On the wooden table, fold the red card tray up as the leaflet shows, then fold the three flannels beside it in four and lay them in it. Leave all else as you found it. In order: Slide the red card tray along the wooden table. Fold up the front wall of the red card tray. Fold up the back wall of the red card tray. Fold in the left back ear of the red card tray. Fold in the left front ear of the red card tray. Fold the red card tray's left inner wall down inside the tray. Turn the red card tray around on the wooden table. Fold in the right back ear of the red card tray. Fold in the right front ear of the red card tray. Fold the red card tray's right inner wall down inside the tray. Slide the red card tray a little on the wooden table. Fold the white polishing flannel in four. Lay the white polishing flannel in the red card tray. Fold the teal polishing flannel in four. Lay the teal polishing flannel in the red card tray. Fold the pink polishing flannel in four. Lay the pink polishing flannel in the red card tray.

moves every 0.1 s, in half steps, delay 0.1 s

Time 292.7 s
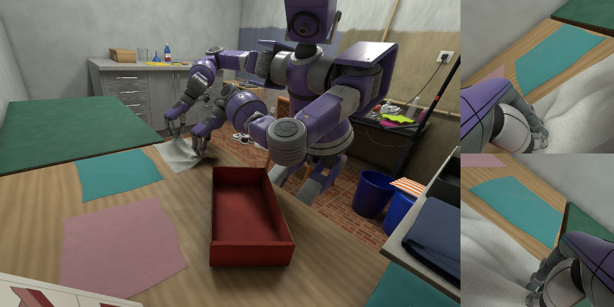C527 R450589458499600500421499438000t515536624i521549625m504551625r488547622e484518544 L481588421498600499580502560000t516458624i522449625m504449626r487453622e539551371

R498478501 L497478495e493474493
R497478499 L497480495e492472491
R499480498 L497480495e493474493
R499480498 L497480495e493474493
R497482499 L495480496e494476494
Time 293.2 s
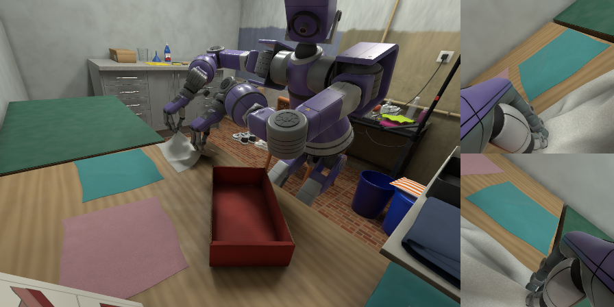C527 R450583458499600500421499438000t515536624i521549625m504551625r488547622e485517545 L480582420498600499580502560000t516458624i522449625m504449626r487453622e537545369

R500488500 Le496486498
L500496500
R500500500
hold
hold
